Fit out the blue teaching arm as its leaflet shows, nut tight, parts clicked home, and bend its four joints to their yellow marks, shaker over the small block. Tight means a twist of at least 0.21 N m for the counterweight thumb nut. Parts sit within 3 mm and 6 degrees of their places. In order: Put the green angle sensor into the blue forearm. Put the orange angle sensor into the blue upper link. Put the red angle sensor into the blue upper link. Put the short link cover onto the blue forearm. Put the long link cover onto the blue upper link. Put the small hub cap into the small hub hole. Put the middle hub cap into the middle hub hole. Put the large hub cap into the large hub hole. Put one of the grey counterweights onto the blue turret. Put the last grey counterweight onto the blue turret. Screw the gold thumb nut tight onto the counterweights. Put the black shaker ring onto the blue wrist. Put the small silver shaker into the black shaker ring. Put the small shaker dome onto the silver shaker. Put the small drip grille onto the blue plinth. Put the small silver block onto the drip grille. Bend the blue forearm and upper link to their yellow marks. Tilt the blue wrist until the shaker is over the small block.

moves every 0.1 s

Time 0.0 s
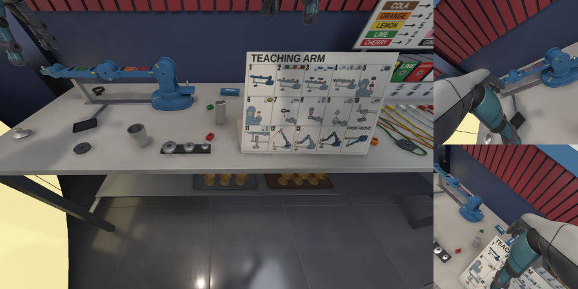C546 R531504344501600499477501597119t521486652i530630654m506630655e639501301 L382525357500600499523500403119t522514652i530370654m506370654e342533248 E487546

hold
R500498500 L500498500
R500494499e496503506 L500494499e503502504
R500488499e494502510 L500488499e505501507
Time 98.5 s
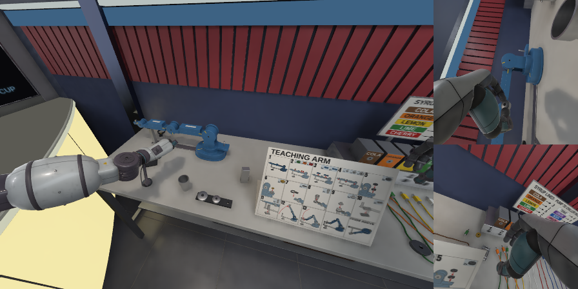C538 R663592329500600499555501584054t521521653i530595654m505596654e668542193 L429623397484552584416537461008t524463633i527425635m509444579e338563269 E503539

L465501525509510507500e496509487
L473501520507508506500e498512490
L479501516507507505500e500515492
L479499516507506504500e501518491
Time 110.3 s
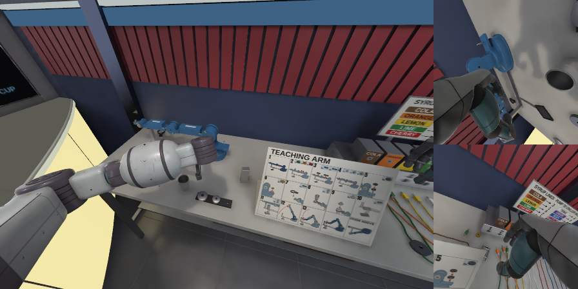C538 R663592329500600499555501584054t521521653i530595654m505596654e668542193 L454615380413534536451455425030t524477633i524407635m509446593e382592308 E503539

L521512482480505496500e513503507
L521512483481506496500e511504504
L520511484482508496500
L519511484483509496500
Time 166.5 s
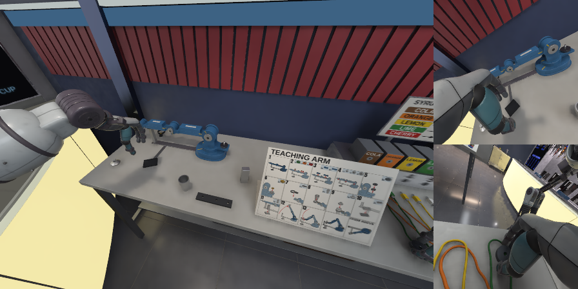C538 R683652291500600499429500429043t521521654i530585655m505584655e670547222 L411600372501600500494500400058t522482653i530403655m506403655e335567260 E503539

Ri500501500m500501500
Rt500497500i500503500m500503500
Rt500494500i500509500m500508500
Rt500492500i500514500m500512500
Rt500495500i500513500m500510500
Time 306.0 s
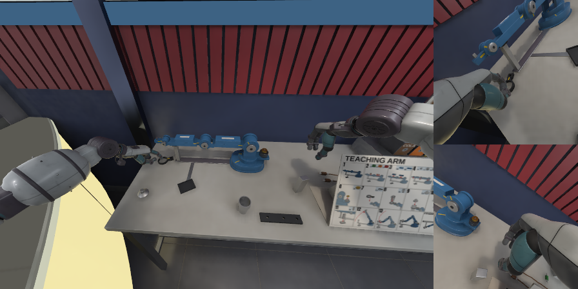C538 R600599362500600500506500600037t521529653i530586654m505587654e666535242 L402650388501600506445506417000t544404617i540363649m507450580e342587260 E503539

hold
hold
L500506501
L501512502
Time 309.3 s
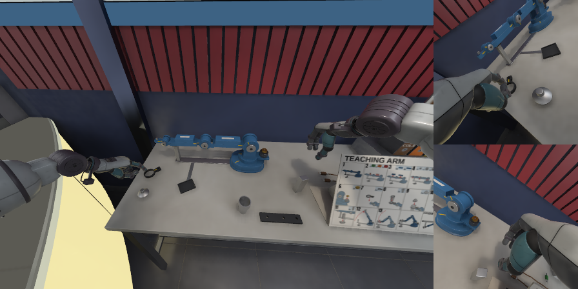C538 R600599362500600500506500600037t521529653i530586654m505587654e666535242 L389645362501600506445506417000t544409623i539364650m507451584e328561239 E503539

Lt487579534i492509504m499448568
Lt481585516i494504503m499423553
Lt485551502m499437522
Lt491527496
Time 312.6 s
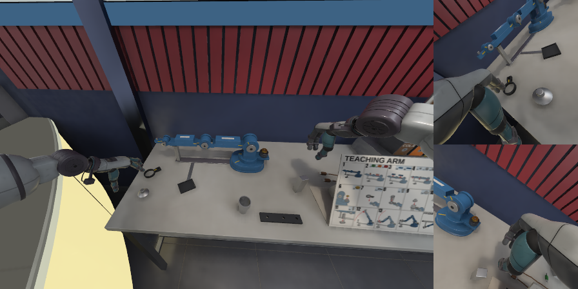C538 R600599362500600500506500600037t521529653i530586654m505587654e666535242 L389646362501600506445506416119t522514652i530373654m506370655e327549243 E503539

hold
Le500495502
hold
hold
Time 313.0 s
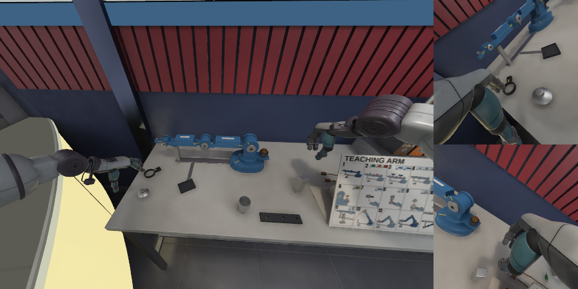C538 R600599362500600500506500600037t521529653i530586654m505587654e666535242 L389645362501600507445506416119t522514652i530373654m506370655e328548244 E503539

Le500495503
hold
Le500493503
hold
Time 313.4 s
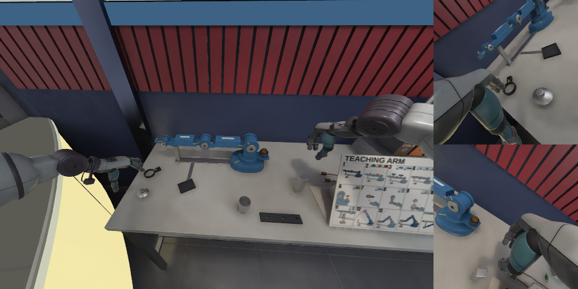C538 R600599362500600500506500600037t521529653i530586654m505587654e666535242 L389645362501600506445506416119t522514652i530373654m506370655e328546245 E503539

Le500493503
L500500500500501500500
Le500493502
hold
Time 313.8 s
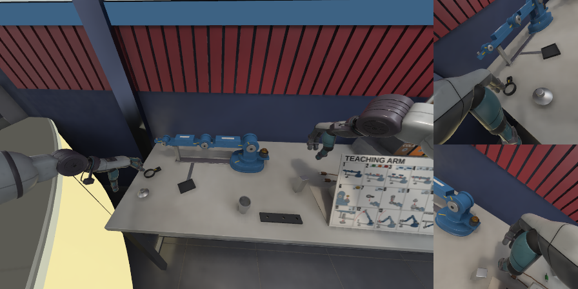C538 R600599362500600500506500600037t521529653i530586654m505587654e666535242 L389645362501600507445506417119t522514652i530373654m506370655e328543246 E503539

Le500492503
L501501499
Le501492505
Le501491505
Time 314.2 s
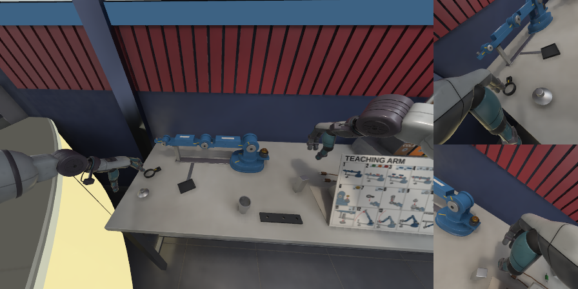C538 R600599362500600500506500600037t521529653i530586654m505587654e666535242 L389645362501600507445506417119t522514652i530373654m506370655e328541247 E503539

Le501490504
Le501492504
hold
hold
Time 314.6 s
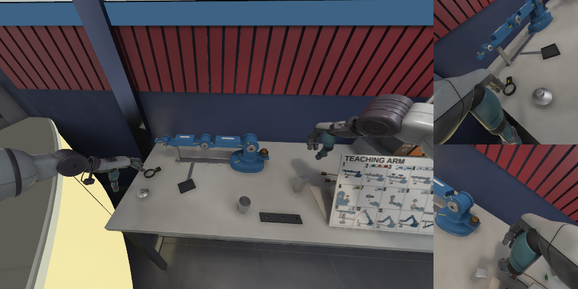C538 R600599362500600500506500600037t521529653i530586654m505587654e666535242 L389645362501600507445506417119t522514652i530373654m506370655e329538249 E503539

hold
hold
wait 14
L503500503500495500500t500494502i500501500m500501500
L506499506499490500500t500490502i500504501m500505500e502501506
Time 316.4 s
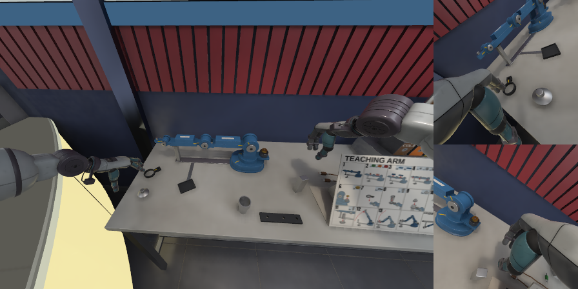C538 R600599362500600500506500600037t521529653i530586654m505587654e667535242 L389645362501600507447506416119t522513652i530374655m506370655e329538249 E503539

L510499509499485500500t500488501i500506500m500508500e502505507
L511499511499482500500t500489500i500506499m500510500e502507508
L512498512500481500500t500491499i500505498m500511500e503506511
L512497512500481499500t500491500i500506499m500511500e504506513
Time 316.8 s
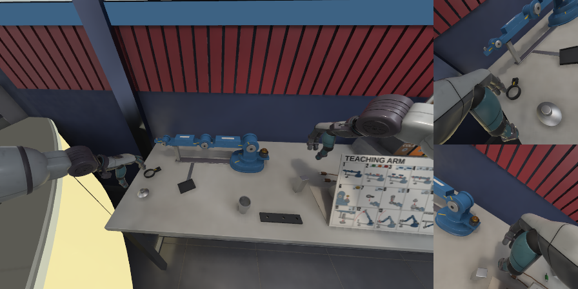C538 R600599362500600500506500600037t521529653i530586654m505587654e666535242 L394645366500600504468504405094t522497653i530384655m506382655e330539253 E503539

L512498512500481499500t500490500i500507500m500511500e505508515
L512499512499481500500t500489500i500509500m500510500e505509516
L513499512499481500500t500490500i500510500m500510500e508505522
L513499512500481500500t500491500i500511500m500510500
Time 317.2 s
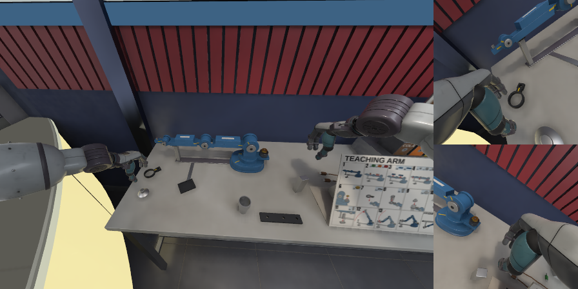C538 R600599362500600500506500600037t521529653i530586654m505587654e667535242 L399644371500600502494502400070t522485653i530394655m506395655e332542261 E503539

L513497513500481500500t500491500i500511500m500511500
L512498512500481500500t500492500i500511500m500511500
L512499511499481500500t500492500i500511500m500511500
L512499511499481500500t500493500i500505500m500505500
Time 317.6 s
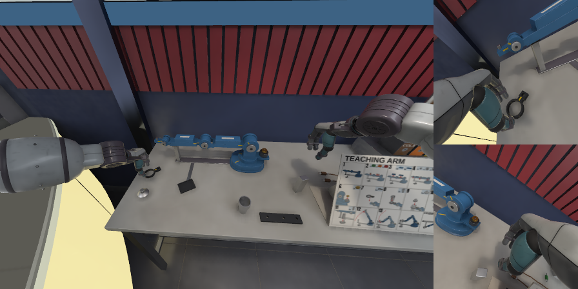C538 R600599362500600500506500600037t521529653i530586654m505587654e666535242 L404643376500600502522502402045t522475653i530409655m506409655e337543271 E503539

L513499512499481500500t500498500i500505500m500505500
L513499512499481500500t500497500e518498531
L511499511499483500500t500497499i500504499m500503499
L510499509499485500500t500499500i500501500m500501500
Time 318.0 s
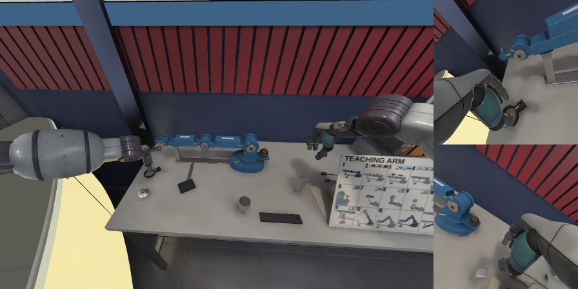C538 R600599362500600500506500600037t521529653i530586654m505587654e666535242 L408643381500600501547501412035t522470653i530414654m506414654e343543283 E503539

L508503507498487500500
L507505506499490500500
L504508504499493501500
L502509503500496501500t500499500
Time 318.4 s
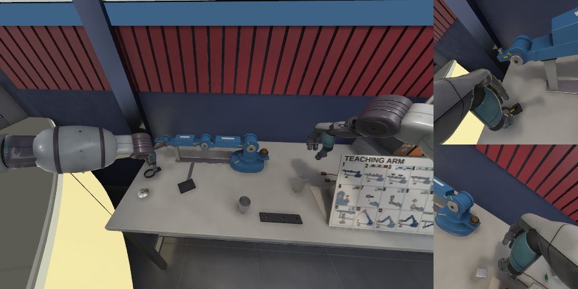C538 R600599362500600500506500600037t521529653i530586654m505587654e666535242 L411645383500600499560499420036t522471653i530414655m506414655e348545290 E503539

L501506502500498500500
hold
hold
hold
hold
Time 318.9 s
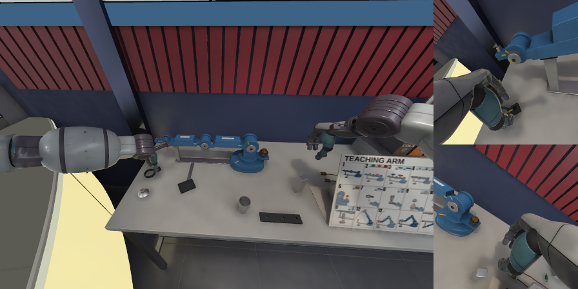C538 R600599362500600500506500600037t521529653i530586654m505587654e666535242 L411647384500600499561499421035t522470653i530414655m506414655e349545291 E503539

L504504503
L507509505e507502509
L507512506e508501511
L505511505
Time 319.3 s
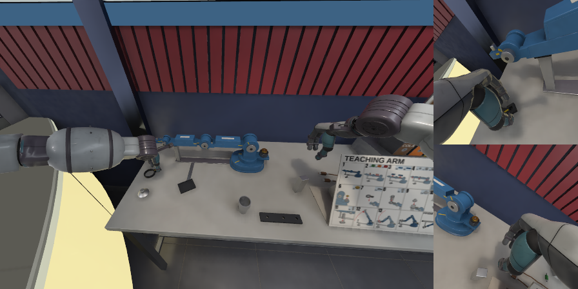C538 R600599362500600500506500600037t521529653i530586654m505587654e666535242 L413649385500600499561499421035t522470653i530414655m506414655e352546294 E503539

L503511502
L502509501
L500506500
hold
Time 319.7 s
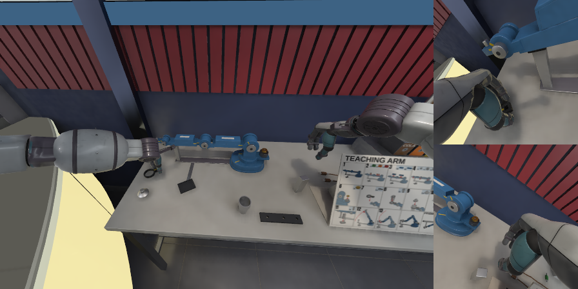C538 R600599362500600500506500600037t521529653i530586654m505587654e667535242 L414653386500600499561499421035t522470653i530414655m506414655e353547296 E503539

hold
L500501500t500496500i500504500m500504500
Lt500495500i500505500m500505500
Lt500495500i500506500m500505500
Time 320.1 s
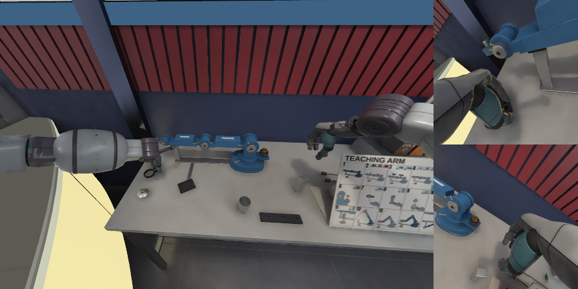C538 R600599362500600500506500600037t521529653i530586654m505587654e666535242 L414653386500600499561499421028t522467653i530418655m506418655e353547296 E503539

Lt500495500i500506500m500505500
Lt500495500i500506500m500505500
Lt500495500i500506500m500506500
Lt500498500i500501500m500501500
Lt500490497i500505498m500502498
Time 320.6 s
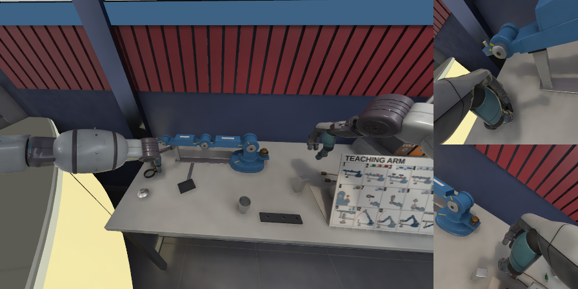C538 R600599362500600500506500600037t521529653i530586654m505587654e666535242 L414653386500600499561499421021t522465654i530423655m506423655e353547296 E503539

Lt501482494i500510496m500504497
Lt502477493i499514495m500507497
hold
hold
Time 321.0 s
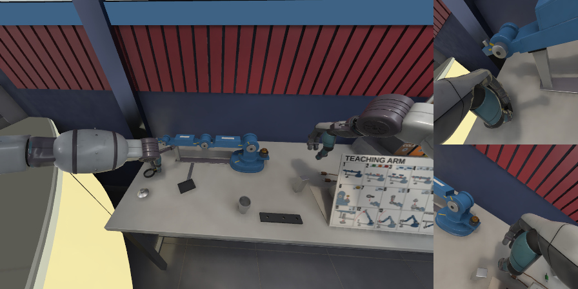C538 R600599362500600500506500600037t521529653i530586654m505587654e666535242 L414653386500600499561499421018t521462653i529424654m506423654e353547296 E503539

L500486500500502500500
L500471500500504500500
L500454499500507500500e488480485
L500449496500511500500e485477480
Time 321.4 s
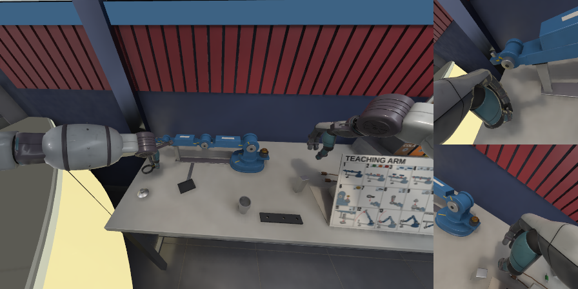C538 R600599362500600500506500600037t521529653i530586654m505587654e667535242 L414643386500600499557499418018t521462653i529424654m506423654e350543292 E503539

L500443497501514500500e483477476
L500445497500514500500e484481477
L500447498500514500500e486482478
L500451498499513499500
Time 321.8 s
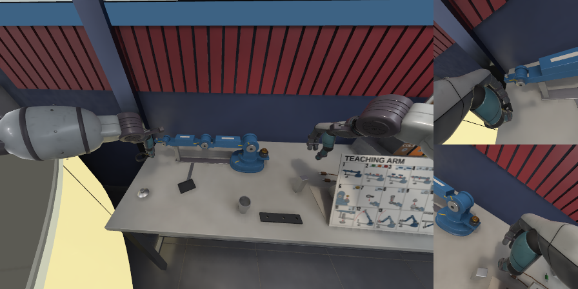C538 R600599362500600500506500600037t521529653i530586654m505587654e666535242 L415620385500600500539500408018t521462653i529424654m506423654e344535283 E503539

L500457503500512499500
L501466508500512499500
L501476518500512500500
L502486527500512500500e506492509
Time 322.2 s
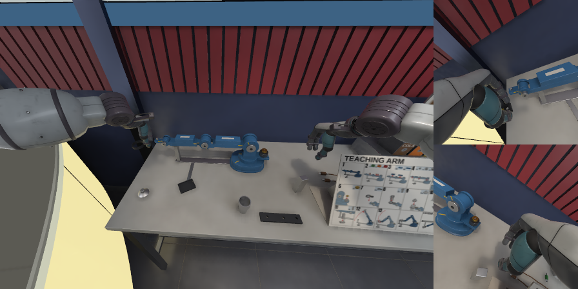C538 R600599362500600500506500600037t521529653i530586654m505587654e666535242 L415606388501600500523500403018t521462653i529424654m506423654e342532279 E503539

L503497534500512500500e510493515
L503503536500510499500
L502505532500508499500
L501507525500506499500
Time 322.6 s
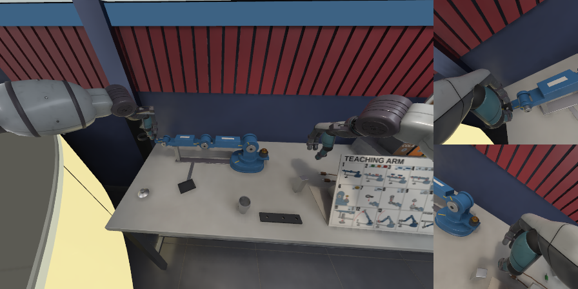C538 R600600362500600500506500600037t521529653i530586654m505587654e666535242 L416606402501600499508499400018t521462653i529424654m506423654e346530286 E503539

L500506517501504500500
L501507511501503500500
L500509506501502500500
L500510504
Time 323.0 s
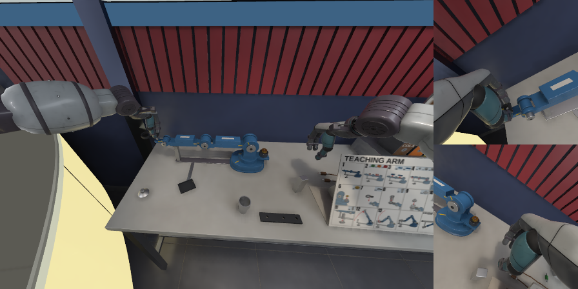C538 R600599362500600500506500600037t521529653i530586654m505587654e666535242 L416609408501600500503500400018t521462653i529424654m506423654e349532290 E503539

L500508502
hold
hold
hold
hold
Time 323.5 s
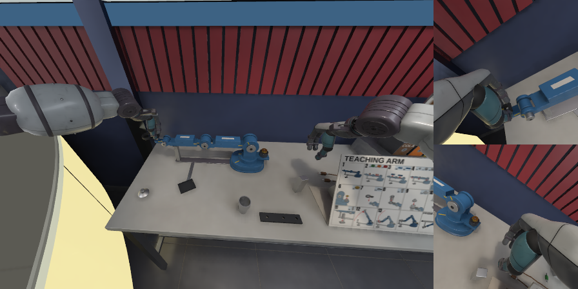C538 R600599362500600500506500600037t521529653i530586654m505587654e666535242 L416611408501600500503500400018t521462653i529424654m506423654e349533290 E503539

hold
L500502500500500499500
L499503499501499497500
L498505499501498496500
L499506499
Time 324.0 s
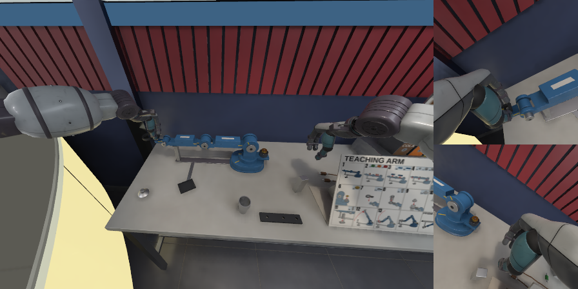C538 R600599362500600500506500600037t521529653i530586654m505587654e666535242 L416612408504600501504501400018t521462653i529424654m506423654e348534289 E503539

L500507500e500498500
L501506500e501499502
L501507500t502483495i500512496e501501502
L500505500t502486496i500510497m500505498
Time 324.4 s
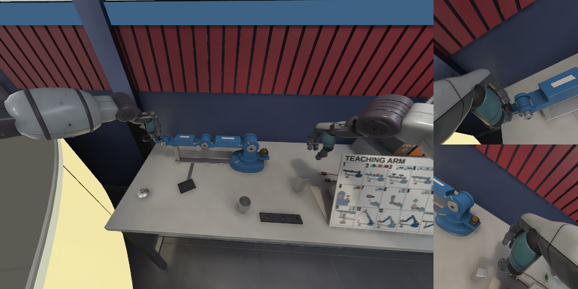C538 R600599362500600500506500600037t521529653i530586654m505587654e666535242 L416614407505600501504501400018t521462653i529424654m506423654e348533289 E503539

L500504500t502485496
L500504500t502485496
L500505500t502484496
L500507500t503482495i500512496m501506498
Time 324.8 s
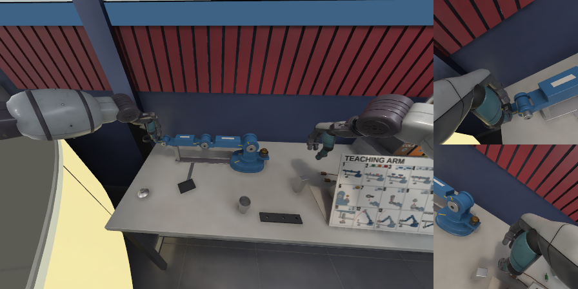C538 R600599362500600500506500600037t521529653i530586654m505587654e666535242 L416614408505600501504501400018t521462653i529424654m505423654e348534290 E503539

L500508500t503480494i500513496m501507498
L500509500t503479494i500514496
L500510500
L500511500
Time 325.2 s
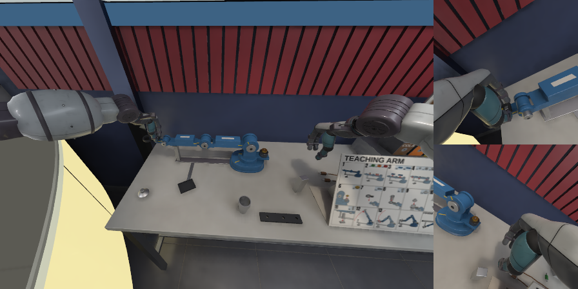C538 R600599362500600500506500600037t521529653i530586654m505587654e666535242 L416615408505600502505502400018t521462653i530424655m506423654e348534290 E503539

L500513500
L500514500
L500515500
L500515500
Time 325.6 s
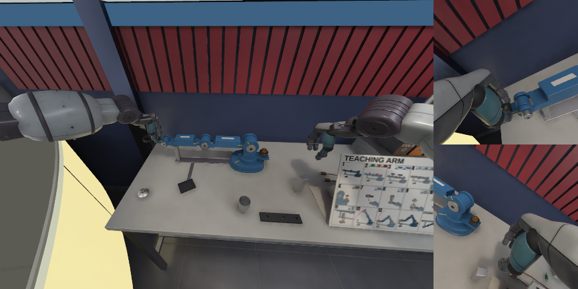C538 R600599362500600500506500600037t521529653i530586654m505587654e666535243 L416616408505600502505502400017t521462653i530424655m506424654e348534290 E503539

L500516500
hold
L501514500
R500501502 L500502501
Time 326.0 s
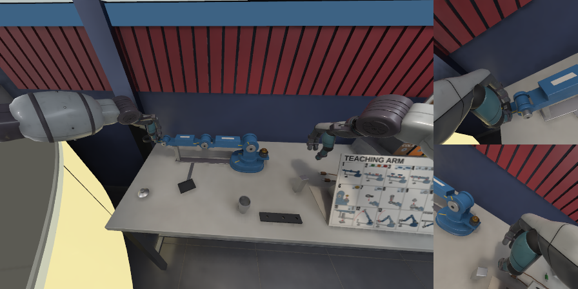C538 R600599362500600500506500600037t521529653i530586654m505587654e666535243 L416616408505600502505502400017t521462653i530424655m506424654e348535290 E503539

hold
hold
hold
hold
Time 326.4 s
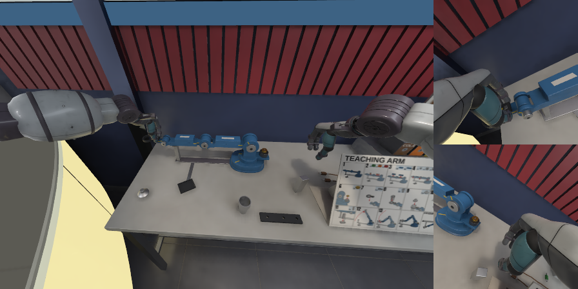C538 R600599362500600500506500600037t521529653i530586654m505587654e666535242 L416616408505600501505501400018t521463653i530425655m506424654e348534290 E503539

R500501501
L500500501
hold
hold
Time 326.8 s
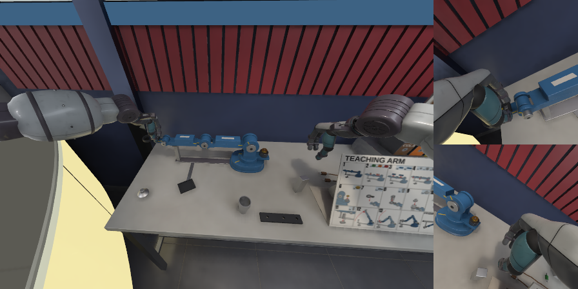C538 R600599362500600500506500600037t521529653i530586654m505587654e666535242 L416615408505600501505501400018t521463653i530425655m506424654e348534289 E503539

L500501500
hold
R500498500 Lt501484496i499509497m500504499
R500487500 L501502499t500496499i500503499m500501499
R499473500 L501503499t500501500i500499500m500499500
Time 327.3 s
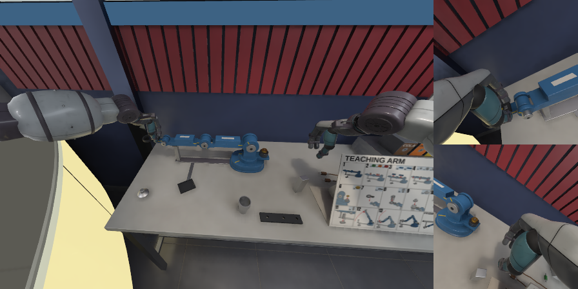C538 R600595362500600500506500600037t521529653i530586654m505587654e666535241 L416615408505600501505501400019t521463653i530424655m506423654e348534289 E503539

R499461500
R499457500 Lt500501500
R500462500 L500502499t500501500i500499500m500499500
R500471501 L500499499t500504500i500497500m500497500
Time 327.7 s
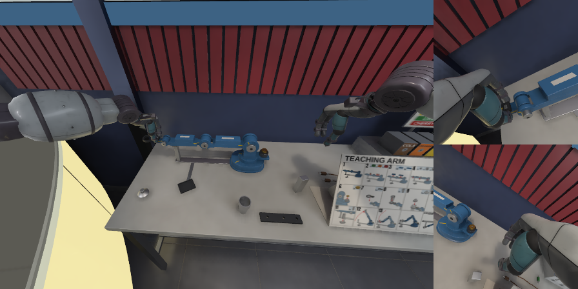C538 R600579362500600500506500600037t521529653i530586654m505587654e666532242 L416616408505600501505501400023t521465653i530422655m506421654e348535289 E503539

R501485500 L500487499t501506500i500492500m500492500
R501495500 L500474500t501504500i500491499m500492500
L499467500i500495500m500495500
R500500500 L500472500i500499500m500499500e499489497
